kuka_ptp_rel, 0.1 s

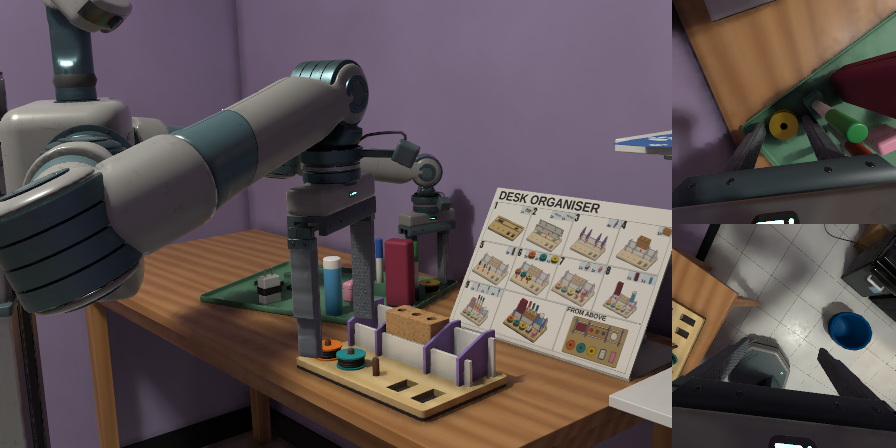R joints 88 93 -67 132 -76 105 -100, 349 -480 972, 0 0 -100, -63 -78 0, 128. L joints 80 37 -89 51 87 -81 -58, 761 416 749, 0 0 -100, -96 -29 0, 70. Torso joints 607. Base. Camera 158 -1353 1269, 21 96 -20, 97 -22 -4

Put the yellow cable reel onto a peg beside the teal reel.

L: PTP_REL {A1 0.01, A2 -0.03, A3 0.01, A4 -0.09, A5 0.01, A6 -0.05, A7 -0.32}
L: GRIP(39.5)
